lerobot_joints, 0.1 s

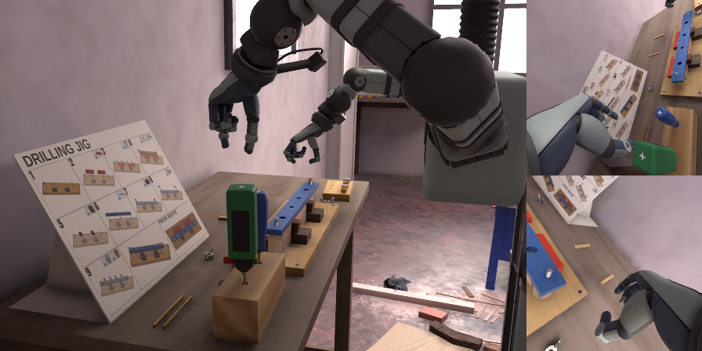R joints 139 87 47 116 55 -3 -71, 445 -346 110, -3 17 -99, 97 25 1, 22, tips 13 15 90, 14 63 91, 5 36 62, -8 34 55. L joints 160 75 60 115 79 -24 -75, 409 319 285, 0 -1 -100, -86 51 -1, 26, tips 12 -13 104, 13 -66 105, 5 -36 62, -9 -34 55. Torso joints 715. Base. Camera 146 1099 432, 27 -94 -23, -96 -27 0
{"right_j1.pos": 138.8, "right_j2.pos": 87.5, "right_j3.pos": 46.8, "right_j4.pos": 116.2, "right_j5.pos": 55.5, "right_j6.pos": -2.6, "right_j7.pos": -70.9, "right_grip.pos": 27, "right_thumb_x.pos": 13.2, "right_thumb_y.pos": 14.9, "right_thumb_z.pos": 90.3, "right_index_x.pos": 13.7, "right_index_y.pos": 62.5, "right_index_z.pos": 91.0, "right_middle_x.pos": 4.8, "right_middle_y.pos": 36.5, "right_middle_z.pos": 62.0, "right_ring_x.pos": -8.2, "right_ring_y.pos": 33.6, "right_ring_z.pos": 55.2, "left_j1.pos": 159.8, "left_j2.pos": 75.4, "left_j3.pos": 59.7, "left_j4.pos": 114.9, "left_j5.pos": 79.1, "left_j6.pos": -24.4, "left_j7.pos": -74.6, "left_grip.pos": 32, "left_thumb_x.pos": 12.4, "left_thumb_y.pos": -12.7, "left_thumb_z.pos": 104.2, "left_index_x.pos": 13.0, "left_index_y.pos": -66.5, "left_index_z.pos": 105.4, "left_middle_x.pos": 5.2, "left_middle_y.pos": -36.2, "left_middle_z.pos": 62.4, "left_ring_x.pos": -8.6, "left_ring_y.pos": -34.0, "left_ring_z.pos": 55.3, "t1.pos": 714.6, "forward.pos": 0.0, "left.pos": 0.0, "turn_left.pos": 0.0}

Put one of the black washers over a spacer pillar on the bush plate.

{"right_j1.pos": 139.0, "right_j2.pos": 91.5, "right_j3.pos": 46.2, "right_j4.pos": 104.3, "right_j5.pos": 57.7, "right_j6.pos": -12.0, "right_j7.pos": -86.0, "right_grip.pos": 26, "right_thumb_x.pos": 13.2, "right_thumb_y.pos": 15.3, "right_thumb_z.pos": 90.2, "right_index_x.pos": 13.7, "right_index_y.pos": 61.1, "right_index_z.pos": 91.0, "right_middle_x.pos": 5.1, "right_middle_y.pos": 36.5, "right_middle_z.pos": 62.9, "right_ring_x.pos": -8.2, "right_ring_y.pos": 33.6, "right_ring_z.pos": 56.2, "left_j1.pos": 159.7, "left_j2.pos": 75.4, "left_j3.pos": 59.7, "left_j4.pos": 114.9, "left_j5.pos": 79.1, "left_j6.pos": -24.4, "left_j7.pos": -74.6, "left_grip.pos": 32, "left_thumb_x.pos": 12.1, "left_thumb_y.pos": -11.9, "left_thumb_z.pos": 104.6, "left_index_x.pos": 13.0, "left_index_y.pos": -66.5, "left_index_z.pos": 105.3, "left_middle_x.pos": 5.3, "left_middle_y.pos": -36.2, "left_middle_z.pos": 62.1, "left_ring_x.pos": -8.5, "left_ring_y.pos": -34.2, "left_ring_z.pos": 55.3, "t1.pos": 714.6, "forward.pos": 0.0, "left.pos": 0.0, "turn_left.pos": 0.0}
